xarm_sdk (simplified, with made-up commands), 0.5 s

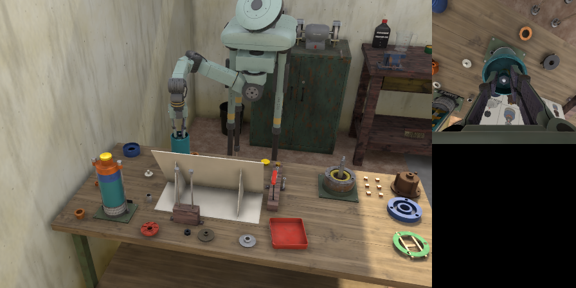R 626 -302 213, 0 0 -100, -42 91 0, 25. Base. Camera 2136 208 1142, -83 -18 -53, -21 98 0
arm.set_servo_cartesian([626.3, -302.3, 212.9, -179.8, 0.0, -155.3])
arm.set_gripper_position(179)
base.move(0.0, 0.0, 0.0)

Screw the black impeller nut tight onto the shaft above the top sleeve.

arm.set_servo_cartesian([628.4, -304.1, 213.1, -179.8, 0.1, -104.6])
